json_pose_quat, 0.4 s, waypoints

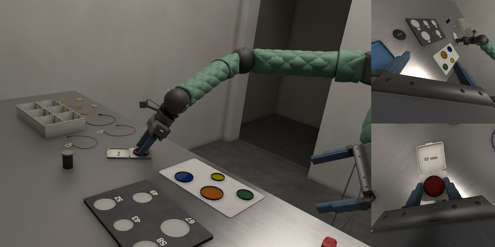R 1002 -81 27, 54 6 -84, 11 -99 0, 53. L 640 431 210, 74 -44 -50, -25 -88 40, 110. Camera 1005 981 539, -13 -92 -36, -99 11 9
{"right": {"position": [1.002, -0.081, 0.027], "rotation": [0.016, -0.957, -0.050, -0.285], "gripper": 0.053}, "left": {"position": [0.640, 0.431, 0.210], "rotation": [0.243, 0.867, -0.020, 0.435], "gripper": 0.110}}

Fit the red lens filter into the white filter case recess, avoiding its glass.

{"right": {"position": [1.002, -0.080, 0.024], "gripper": 0.068}}
